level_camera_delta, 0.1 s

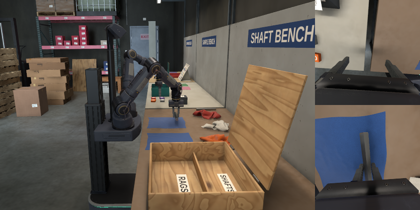R 136 518 1812, 0 100 0, 100 0 1, 23. L 18 433 2270, 0 100 0, 1 0 -100, 110. Base. Camera 1374, 0 23 97, 100 1 0

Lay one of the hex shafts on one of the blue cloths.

R474507507500500500477 L500500500 B500500500
